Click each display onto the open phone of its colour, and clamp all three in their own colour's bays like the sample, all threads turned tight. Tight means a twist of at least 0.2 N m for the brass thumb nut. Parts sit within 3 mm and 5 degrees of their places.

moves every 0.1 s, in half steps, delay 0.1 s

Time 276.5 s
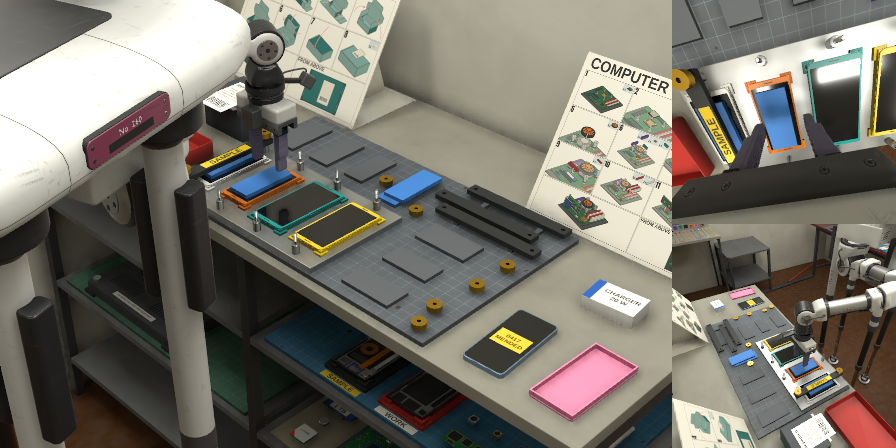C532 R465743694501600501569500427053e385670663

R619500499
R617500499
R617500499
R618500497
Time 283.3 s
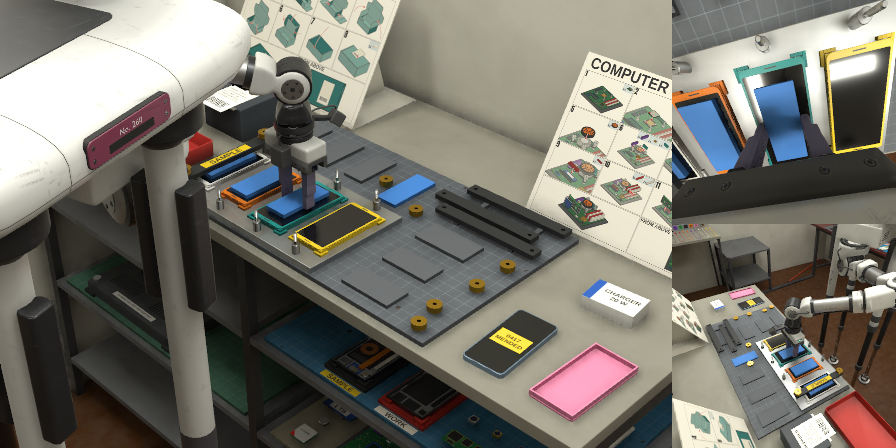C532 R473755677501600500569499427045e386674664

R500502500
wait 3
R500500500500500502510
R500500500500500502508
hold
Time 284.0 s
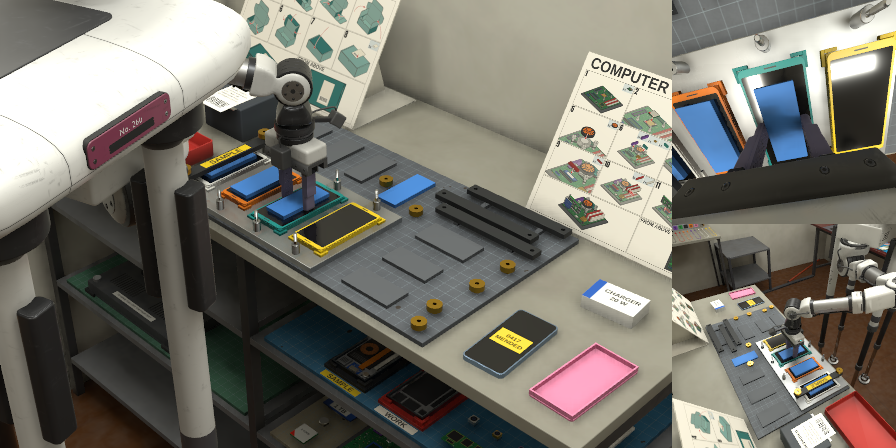C532 R473755676501600500569500427045e386674665

hold
hold
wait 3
R500486500
R502472500
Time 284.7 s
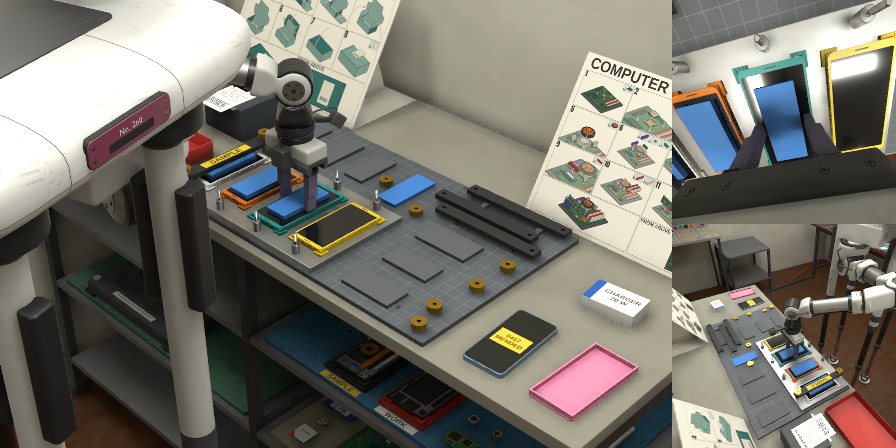C532 R473755676500600500569500427053e387674665

R513450505
R530440511
R564452523
R593478534
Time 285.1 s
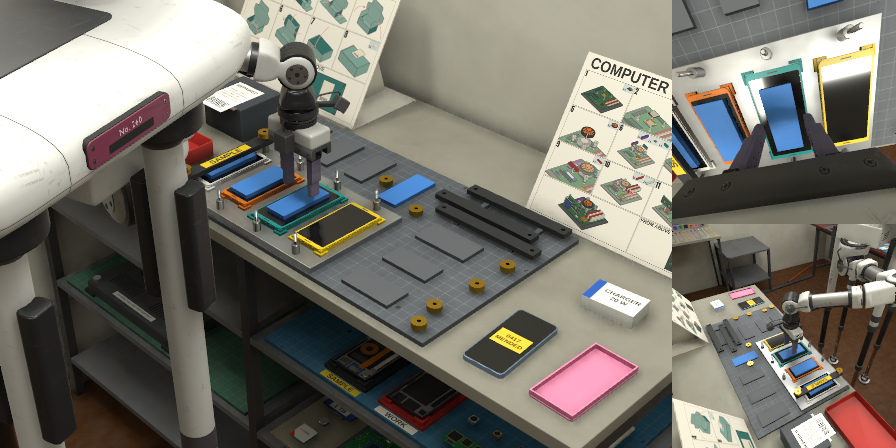C532 R476746678500600500569500427053e388670665

R612496540
R614500541
R612500540
R609502542
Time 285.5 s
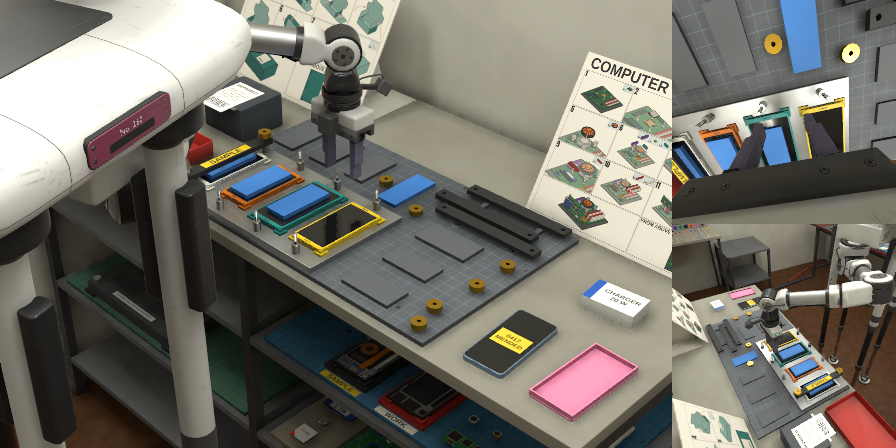C532 R499743686500600499569500427053e414672672

R605504541
R600506538
R581522529502500499500
R557538521
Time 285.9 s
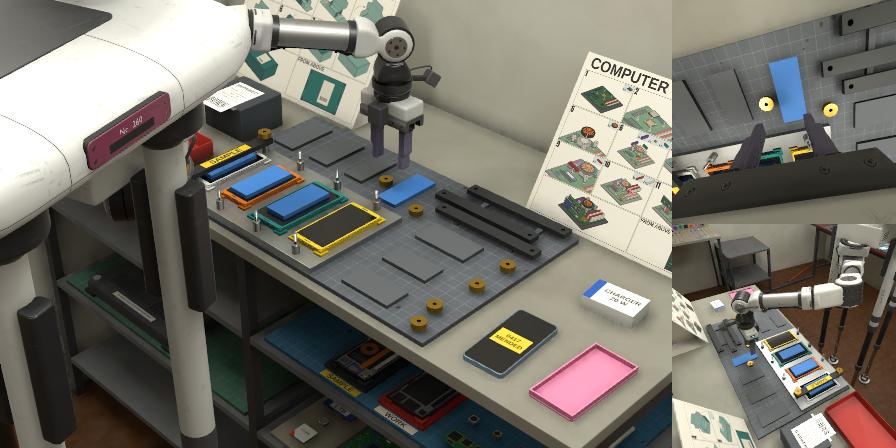C532 R517744693500600499569499427053e430675672

R530548513
R513546507
R501536502
R498524500
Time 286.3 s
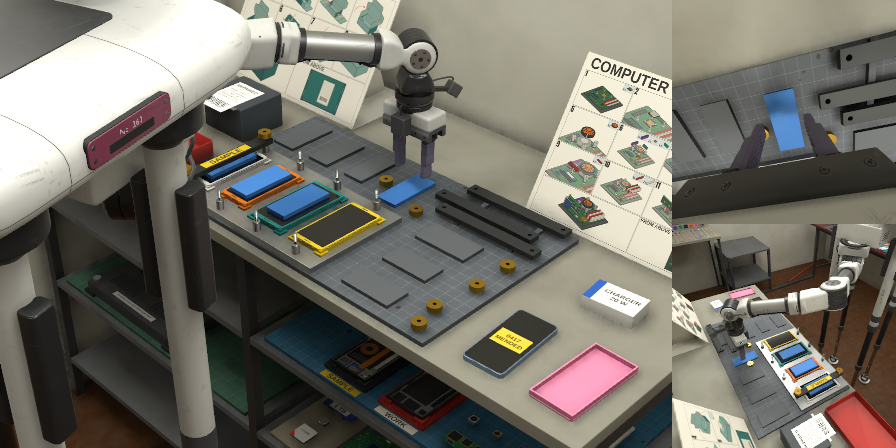C532 R525752696501600500569500427053e439680672

R500512500
hold
hold
hold
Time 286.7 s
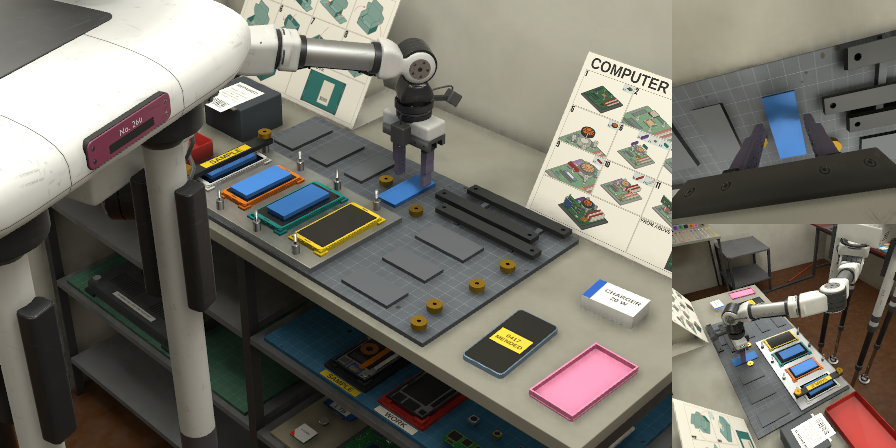C532 R525755696501600500569500427053e440682672

R498512500
R498524500502500500500
R498528500
R500522498
R500512500
